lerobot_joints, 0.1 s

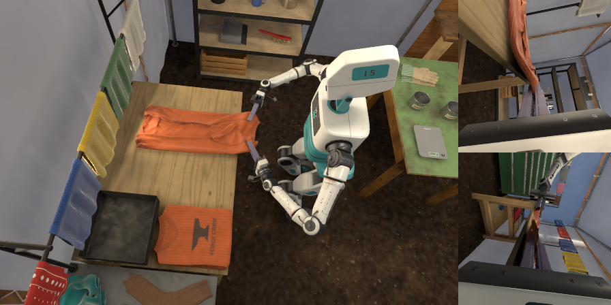R joints 7 52 -31 103 143 -43 -10, 437 -106 845, 31 95 -5, 1 5 100, 5. L joints 24 59 -63 113 11 18 -55, 430 53 844, 45 -89 -4, 2 -4 100, 5. Torso joints 288. Base. Camera 557 864 2304, -1 -46 -89, -100 -8 6
{"right_j1.pos": 7.0, "right_j2.pos": 52.2, "right_j3.pos": -30.5, "right_j4.pos": 102.6, "right_j5.pos": 143.5, "right_j6.pos": -43.2, "right_j7.pos": -10.0, "right_grip.pos": 4, "left_j1.pos": 23.5, "left_j2.pos": 59.1, "left_j3.pos": -62.8, "left_j4.pos": 113.3, "left_j5.pos": 11.3, "left_j6.pos": 17.6, "left_j7.pos": -55.1, "left_grip.pos": 4, "t1.pos": 287.6, "forward.pos": 0.0, "left.pos": 0.0, "turn_left.pos": 0.0}

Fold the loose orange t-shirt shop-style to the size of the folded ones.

{"right_j1.pos": 8.7, "right_j2.pos": 55.3, "right_j3.pos": -32.1, "right_j4.pos": 105.3, "right_j5.pos": 143.8, "right_j6.pos": -41.1, "right_j7.pos": -2.6, "right_grip.pos": 5, "left_j1.pos": 28.3, "left_j2.pos": 62.0, "left_j3.pos": -66.2, "left_j4.pos": 116.6, "left_j5.pos": 12.8, "left_j6.pos": 14.4, "left_j7.pos": -48.6, "left_grip.pos": 5, "t1.pos": 287.7, "forward.pos": 0.1, "left.pos": 0.0, "turn_left.pos": 0.0}
